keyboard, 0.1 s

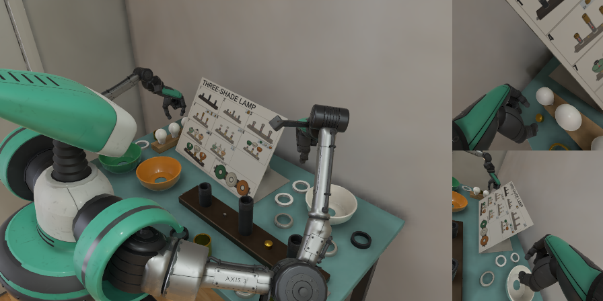R 185 551 777, 0 99 14, 0 -14 99, 15, tips 15 26 124, 16 68 126, 7 44 74, -10 40 66, -21 39 59. L -218 742 1331, 0 100 0, -87 0 -49, 23, tips 15 -20 124, 15 -73 126, 6 -43 75, -10 -40 66, -22 -39 60. Base. Camera 823, -1 57 82, 100 1 0

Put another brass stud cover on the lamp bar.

L> f7 w2
